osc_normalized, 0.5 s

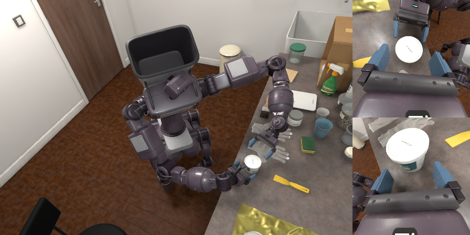R 669 237 36, -32 86 -38, 94 35 -1, 94. L 634 329 124, 28 -77 -57, -94 -35 1, 94. Camera 1272 -186 1205, -69 12 -71, 30 95 -12

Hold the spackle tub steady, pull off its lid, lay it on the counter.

[-0.082, 0.215, -0.048, 0.000, 0.003, 0.004, -0.15, 0.048, -0.108, -0.103, 0.000, 0.000, 0.000, -1.00]
